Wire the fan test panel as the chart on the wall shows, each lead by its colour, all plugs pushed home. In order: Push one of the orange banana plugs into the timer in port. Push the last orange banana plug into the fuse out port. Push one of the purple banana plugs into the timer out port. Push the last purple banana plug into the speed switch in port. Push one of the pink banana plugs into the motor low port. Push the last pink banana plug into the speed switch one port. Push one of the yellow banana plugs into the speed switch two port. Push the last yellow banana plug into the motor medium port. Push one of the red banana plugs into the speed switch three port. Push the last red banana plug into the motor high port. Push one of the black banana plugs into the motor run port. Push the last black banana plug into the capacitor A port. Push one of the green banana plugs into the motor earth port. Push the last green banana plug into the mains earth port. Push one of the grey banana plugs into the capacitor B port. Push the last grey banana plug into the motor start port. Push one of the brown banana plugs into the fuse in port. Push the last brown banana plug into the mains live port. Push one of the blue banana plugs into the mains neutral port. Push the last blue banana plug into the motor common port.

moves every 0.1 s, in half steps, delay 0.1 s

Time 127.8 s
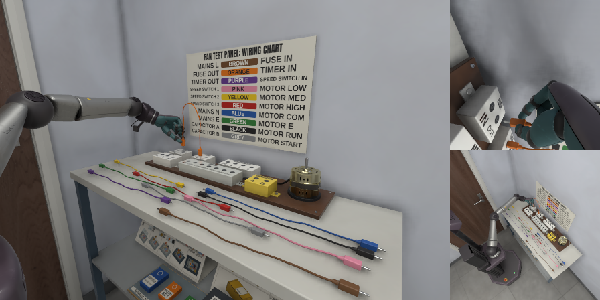C515 R453552488564568465553493585001t514535625i517557626m506545563r490543556l478541551e371512400

hold
hold
R500498498
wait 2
R502504498
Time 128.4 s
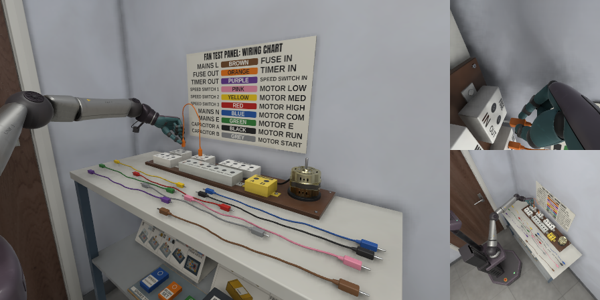C515 R453553488564568465553493584001t514535625i517557626m506545563r490543556l478541551e371512400

R502508498
R502512498
R500514498
R500514498
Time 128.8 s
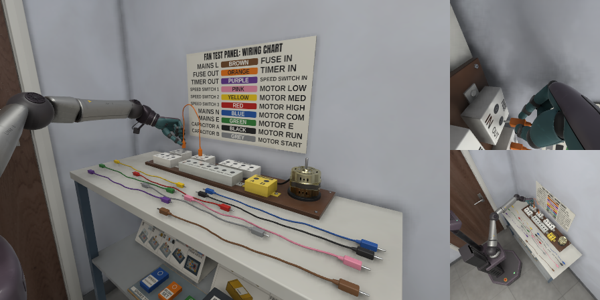C515 R453554488564568465553493584001t514535625i517557626m506545563r490543556l478541551e371513400

R500514498
R500510496
hold
R500504496
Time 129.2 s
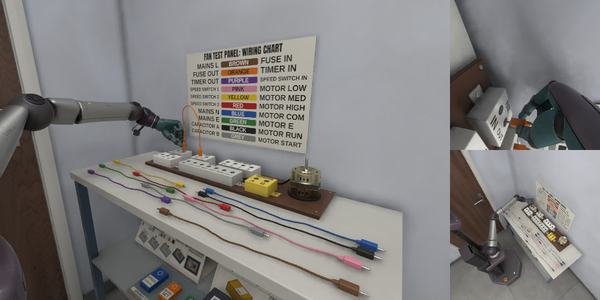C515 R453556488565568466553493585000t513536624i517557626m506545563r490543556l478541551e371514400

hold
hold
hold
hold
R501506492t504522492i503477490m500500501
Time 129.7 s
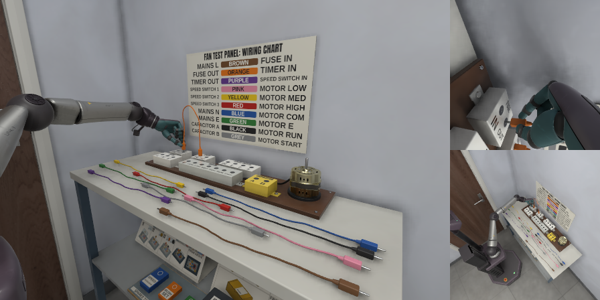C515 R453556488565568466553492585000t513536624i517557626m506545563r490543556l478541551e371514400

R499510490t505531486i505468484
Rt506532485i506467483
hold
R501504494t506531486m500500499
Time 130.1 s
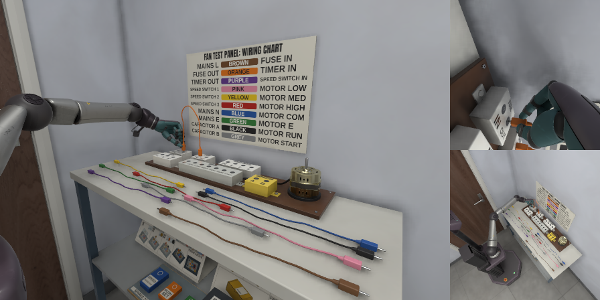C515 R453557488565568466553492585000t513537624i516557626m506545563r490543556l478541551e370514400

hold
hold
R501510492
R499514492
R499520490
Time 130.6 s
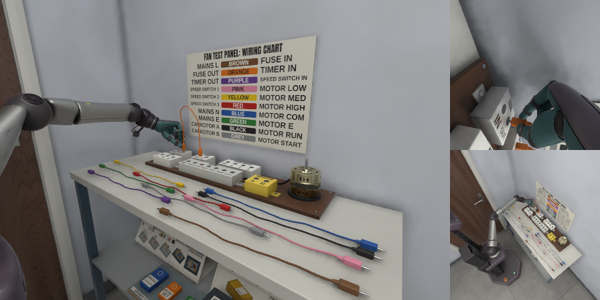C515 R453557488565568466553492585000t513537624i516557626m506545563r490543556l478541551e370514400

R501522490
R501524490
R503526490e494516505
hold
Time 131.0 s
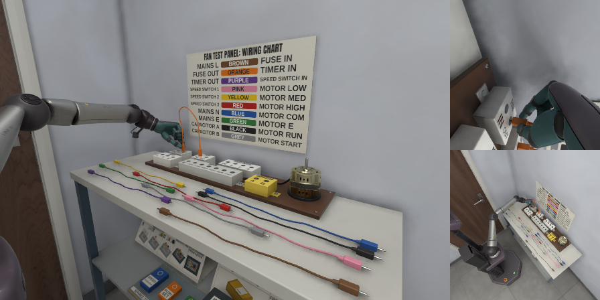C515 R452558487565568467552491585000t512538624i516558626m506545563r490543556l478541551e368514400

R503516492
hold
hold
R502506494i507467483
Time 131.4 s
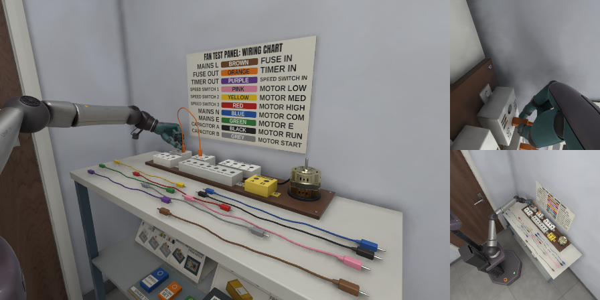C515 R452559487565568467552491585000t511538624i516558626m506545563r490543556l478541551e368515400

R500498496t507521491i505475489m500500502r500499502l500500501
R500494498t505504498i502493496m500499504r500500504l500499503
R498490498t504492500i500506499m500499509r500498507l501498507
R490476499t503491500i499508499m500499505r500499505l500499504
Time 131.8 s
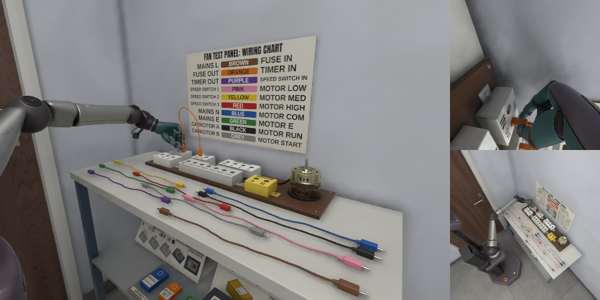C515 R452559487565568466553492584001t513536624i516559626m506544566r490542559l478541553e368515400

R480456500t502490501i498508500
R470432501t500495500i499504500m500500502r500500502l500500502
R458418496499500506500t500499500r500500502
R435418484500500526500t500501500i500499500r500500502
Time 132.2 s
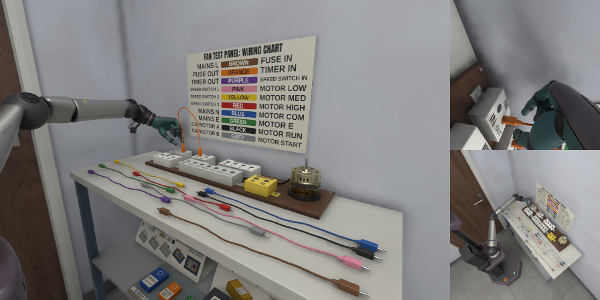C515 R449552488564568466553493584014t515527624i515567625m506544571r490541564l478540558e368513399

R412432469500502550500m500500502l500500501
R398462451502506572500m500500502r500499501
R395490441503510585500
R393512433509514587500r500499501
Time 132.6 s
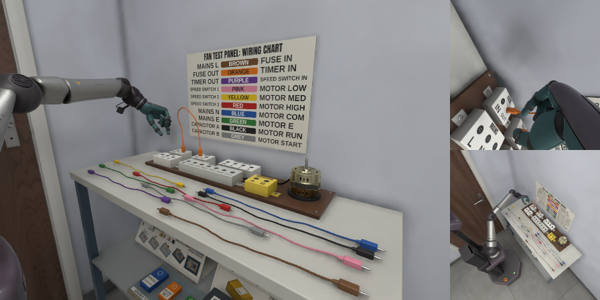C515 R433543483541584465554508584012t515528624i515566625m507543573r490541565l478539559e370502393

R391518431513516585500
R390522428521520580500
R390524428530522573500e494412403
R390528426539522565500e490410385
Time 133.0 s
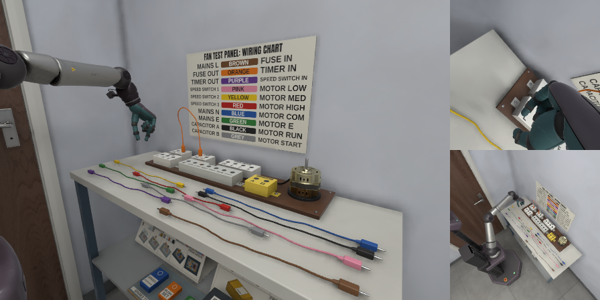C515 R414546472494596471553527580012t515528624i515566625m507543574r490540566l478540559e373487382

R390528424547522558500e495412369
R390530422556520553500e510416356
R394530425560518545500
R419526439549512532500
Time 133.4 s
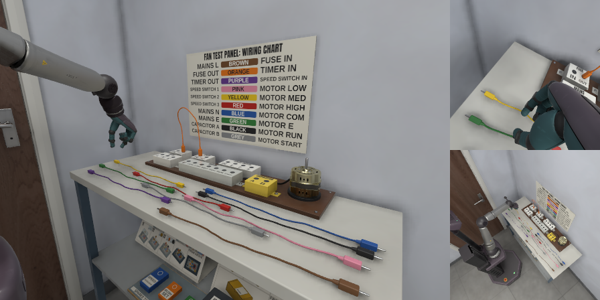C515 R393551461459591501553523581012t515528624i515566625m507543574r490540566l478540559e372471360

R449518458535508519500
R470514473521504510500
R477512482517502507500
R479510482515500507500
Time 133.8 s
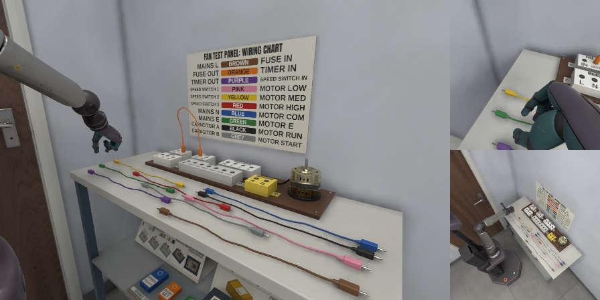C515 R384554455449583521555512583012t515528624i515566625m507543574r490540566l478540559e378465346

R479510484515500507500
R479508482515502507500
R477510482515502507500
R477508482517500507500
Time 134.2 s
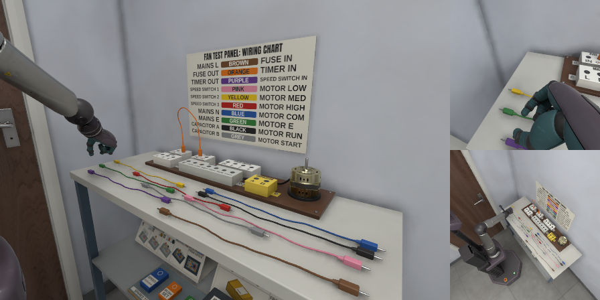C515 R380556453446579529555507583012t515528624i515566625m507543574r490540566l478540559e382464343

R479514482515502507500
R483528485514502505500
R485544487510502505500
R489554489510500503500
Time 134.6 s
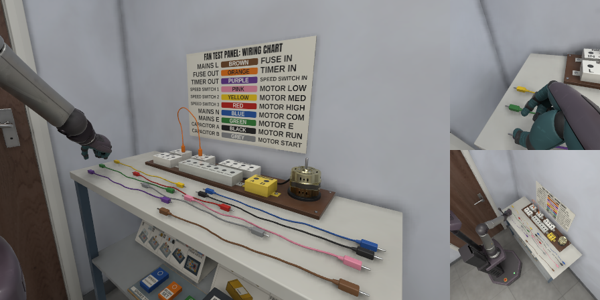C515 R376559450443574536555503583012t515528624i515566625m507543574r490540566l478540559e385463342

R497554494
R500548496
R502538498
R502526498
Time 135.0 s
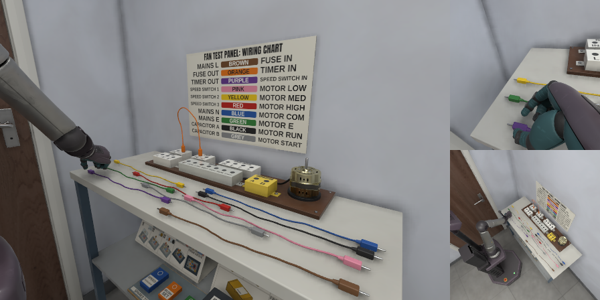C515 R375568450442572538555500583012t515528624i515566625m507543574r490540566l478540559e381466349

R500514498
hold
hold
hold
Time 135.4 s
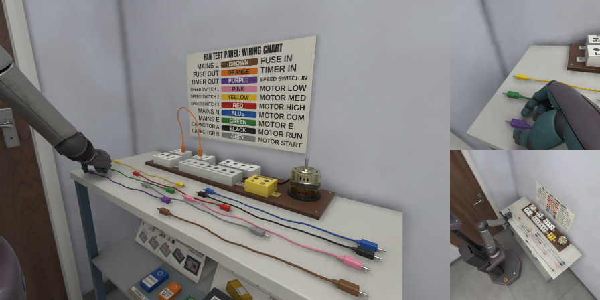C515 R375571450442572538555500583012t515528624i515566625m507543574r490540566l478540559e379467352

R500504498t500505500i501496500
R500510498
R498510498i500496500
Rt500504500i500496500
R500502496t500504500i500496500m500500501
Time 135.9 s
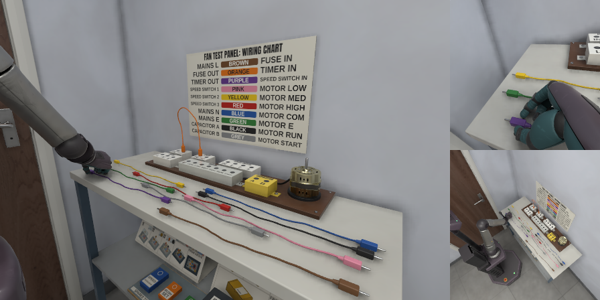C515 R375572450442572538555500583005t515532624i516562625m507544574r490540566l478540559e379467354

Rt500504500i501495500
Rt499500500i500499500
R500496498t500504498i501495498m500500499r500500499l501500500
R502488496t500509497i501491497m500500497r500500497l501500498
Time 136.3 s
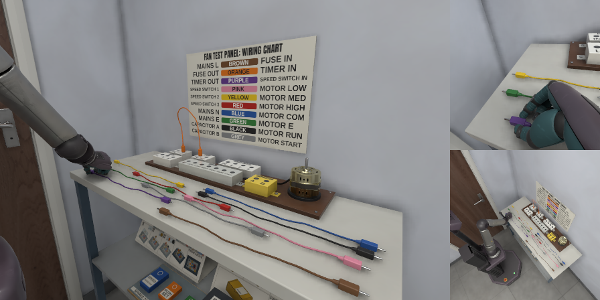C515 R375573450442572538555500583002t515534625i516559626m507543574r490540566l478540559e378468354

R504476494t501512496i502489496
R509460493m500500497r500500497l501500497
R511452491i502489496m500500497r500500497
R509462493m500500497r500500497l500500498
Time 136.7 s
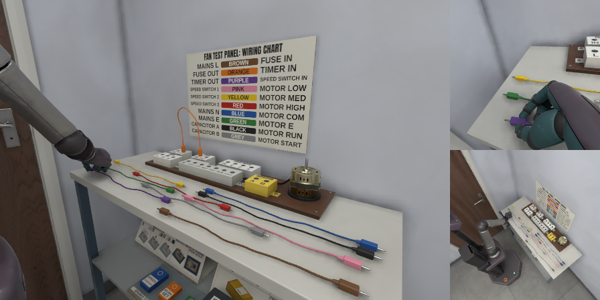C515 R376569449442572538555500583000t515535624i517558625m507544571r490540563l479540556e380466351

Rm500500497r500500497l500500498
hold
Rm500500497r500501497l500501498
hold
Rt502511497m500500497l500501498
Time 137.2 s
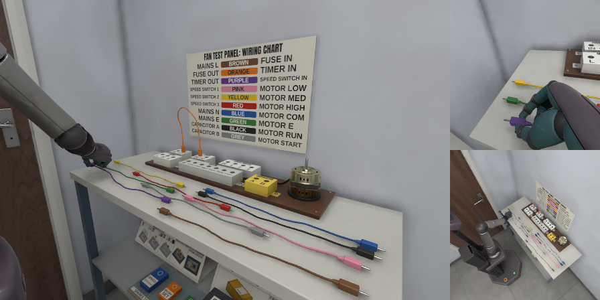C515 R376565449442572538555500583000t515535624i517558625m507544567r490540559l479540553e382465346

R506490501498500498500m500500497r500501498l500501498
R518478505495500494500
R529464508493500489500
R537458511491502485500m500501499r499502499
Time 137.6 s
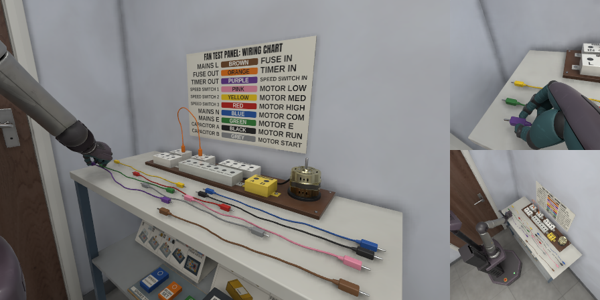C515 R378563449444574537555501583000t515535624i517558625m507544563r490541556l478541551e383464346

R535458511491502485500
R533460513493502485500
R531462511493502487500
R529466510493502489500
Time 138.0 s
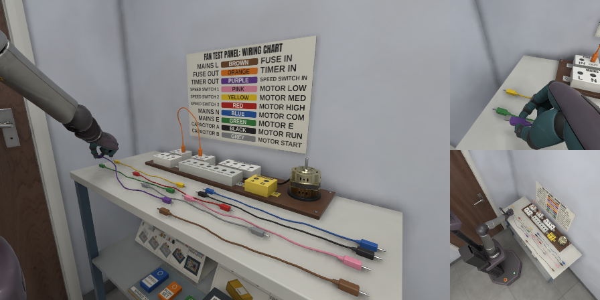C515 R383558451449579534556500583001t516535624i517558625m507545563r490543556l478542551e386463341

R529466508493500489500
R529466508493500487500
R530466507493502487500
R541452513489502483500
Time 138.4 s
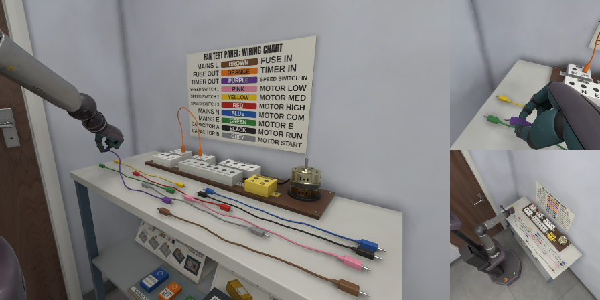C515 R388552453455584531556500583001t516535624i517558625m507545563r490543556l478542551e383463340

R564426523482502474500
R589400534475502464500
R603386537471504459500
R607382539471504457500
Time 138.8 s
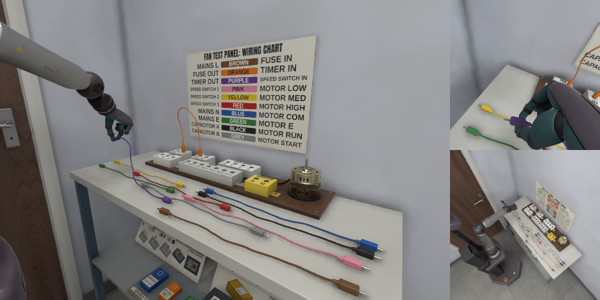C515 R400539458470593521557500582001t516535624i517558625m507545563r490543556l478542551e378464342

R605382539471504457500
R609388537472504455500
R616398534470504453500
R626418527468504451500t503511496
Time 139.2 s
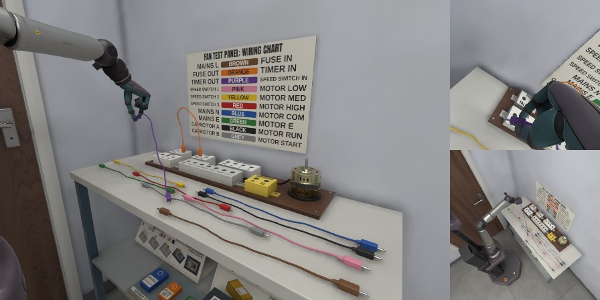C515 R419520464495600505559499581001t516535624i517558625m507545563r490543556l478542551e375468353

R637446516464504447500
R646468508463504445500
R650484503463504445500
R652490501463504445500
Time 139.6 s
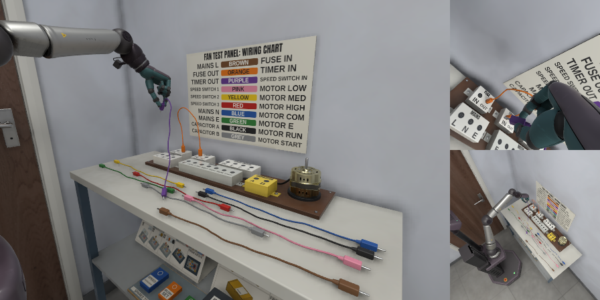C515 R444511467525596485560497580001t517536624i517558625m507545563r490543556l478542551e378476370

R655492499463504445500
R644514500466502449500
R626550501470502455500t500511497e525570564
R594592500479502466500
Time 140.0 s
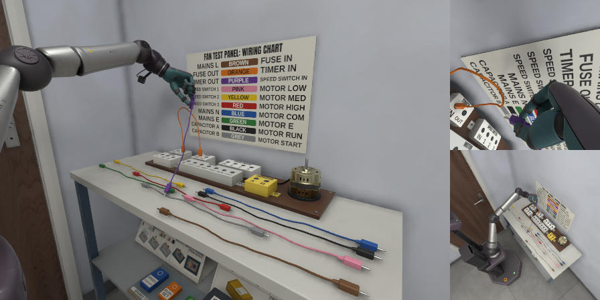C515 R467510467549581467561496579001t518536624i517558625m507545563r490543556l478542551e386488385

R554626499488500479500
R520644498
R504648496
R498632496t499511496
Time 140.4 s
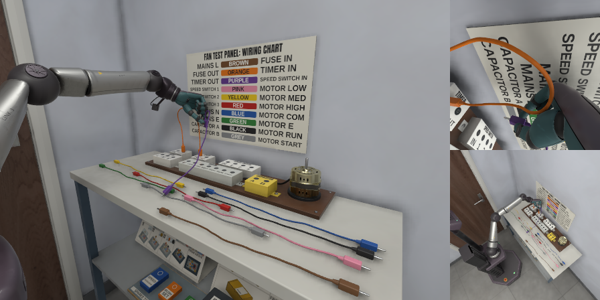C515 R480532467560569459560495580001t517535624i517558625m507545563r490543556l478542551e384496392

R500606496
R500578496
R500556496
R498536496
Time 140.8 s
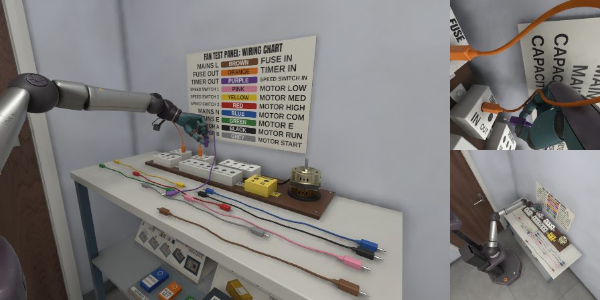C515 R480549467560568459560494580001t515536624i517558625m507545563r490543556l478542551e380501395

R500518496
R500508498
hold
hold
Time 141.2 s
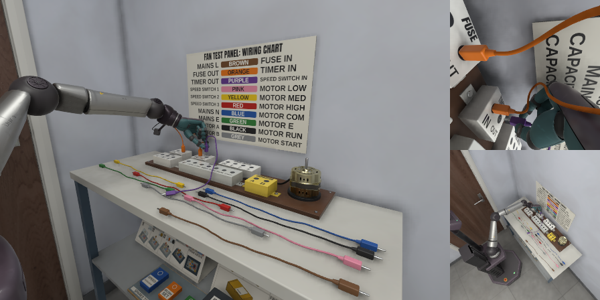C515 R480553467560569459560494580001t515536624i517558625m507545563r490543556l478542551e379503396

R500498496
hold
R500502496496500500500
R500506496494500499500
R500512498
R500514498
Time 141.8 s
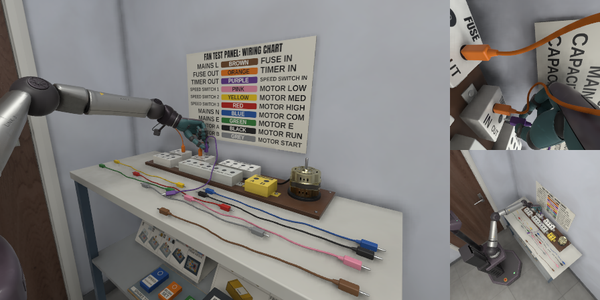C515 R480553467560568459560495580001t515536624i517558625m507545563r490543556l478542551e379504396

R500514498
R500514496
hold
R500506496
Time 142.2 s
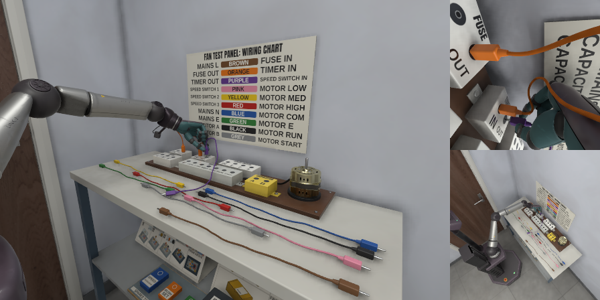C515 R480556467561567458560496580001t515536624i517558625m507545563r490543556l478542551e379505397

hold
hold
R500508496t503518493i503481492m500500501r500500501
R499510494t504528487i505472486
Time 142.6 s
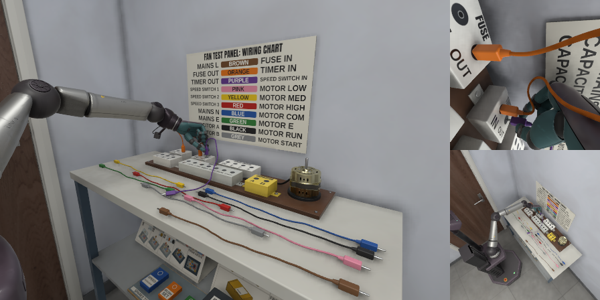C515 R480556467561567458560496580001t515536624i516558625m507545563r490543556l478542551e379505397

R499510494t504528487
Ri505471486
Rm500500499r500500499
hold
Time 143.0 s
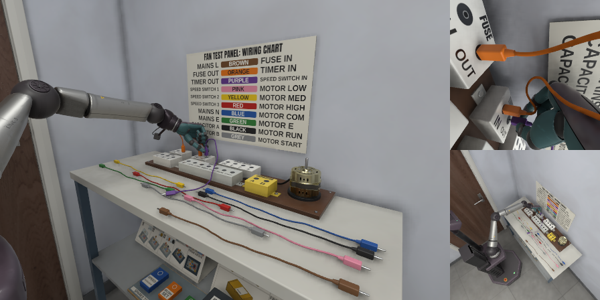C515 R480557467561567458560496580000t514537623i516558625m507545563r490543557l478542551e379505397

hold
R501510494
R501516492
R499520492
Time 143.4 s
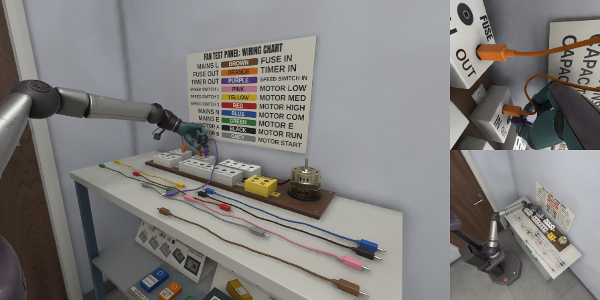C515 R480557467561567458560496580000t514537623i516558625m507545562r490543556l478541551e379505397

R499524490
R501526492
R501528492498502502500
R501524492
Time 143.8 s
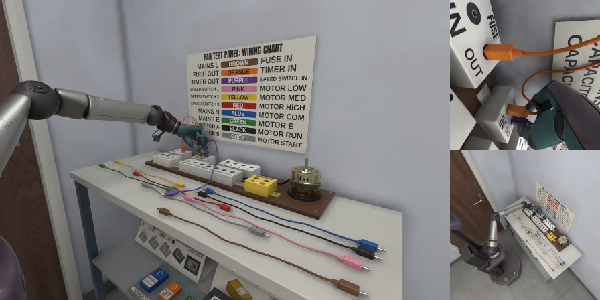C515 R479559467561567458560495580000t512538623i516559626m507545562r490543556l478541551e378506398

hold
hold
R501508494t506526488
R500498496t505519493i504477490m500500502r500499502l500499501
R500494498t504504499i501492497m500499507r500499503l501498506
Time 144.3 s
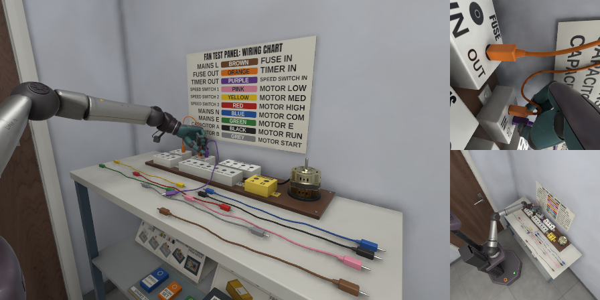C515 R479560467561567458560495580000t512538623i516559626m507545562r490543556l478541551e378507398

R498490498t503494501i499502499m500498508r500498508l501498505
R494476499t501493501i498504500m499499508r500499505
R490454499t501493501i498503500m499500505l500500502
R486428499t500496501i498502500r500500502l500500502
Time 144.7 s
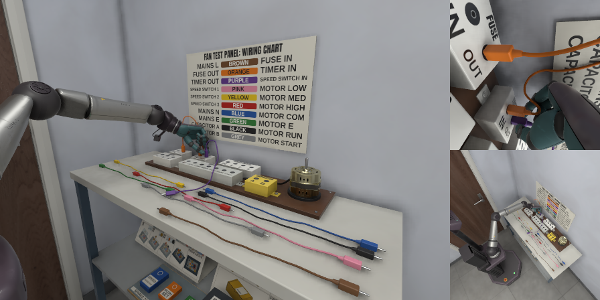C515 R479558467560567457561496580004t515534624i516562625m507543571r490541563l479539556e379506397

R484408501t500499500i499500500m500500502
R480380502m500500501r500500502l500500502
R476358502t500501500i500499500r500500502
R472344498500498504500
